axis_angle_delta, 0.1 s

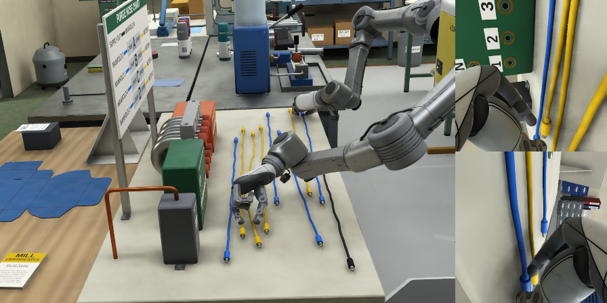R 494 -529 12, 1 -82 -57, 100 -1 4, 10, tips 15 32 134, 17 69 135, 7 47 80, -11 43 71. L 718 364 33, 3 82 -57, -100 1 -5, 11, tips 15 -31 135, 16 -69 135, 7 -47 80, -11 -43 71. Base. Camera 703 1627 724, 4 -93 -37, -100 -2 -5

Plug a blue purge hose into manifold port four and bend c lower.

right position: -0.1 0.0 -0.2; rotation: 0.88 -0.44 -0.16 0.2; gripper: 1.2; thumb: -0.1 -0.3 0.1; index: 0.0 0.0 0.0; middle: 0.0 0.0 0.0; ring: 0.0 0.0 0.0
left position: -2.2 -2.6 2.9; rotation: 0.39 0.54 0.74 0.3; gripper: 0.9; thumb: 0.0 -0.1 0.0; index: -0.1 0.0 0.0; middle: 0.0 0.0 0.0; ring: 0.0 0.0 0.0
base: 0.0 0.0 0.0
